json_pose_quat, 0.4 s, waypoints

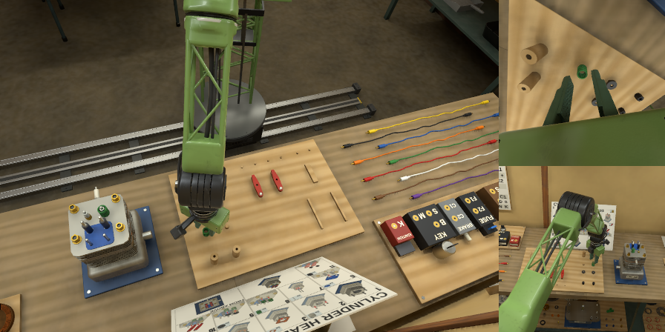R 1034 -72 51, 0 0 -100, -51 -86 0, 32. Base. Camera 1339 -40 864, -53 9 -85, 4 100 9
{"arm": {"position": [1.034, -0.072, 0.051], "rotation": [0.000, 0.965, -0.262, 0.001], "gripper": 0.032}, "base": [0.000, 0.000, 0.000]}

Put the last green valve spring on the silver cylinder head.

{"arm": {"position": [1.033, -0.073, 0.020]}}
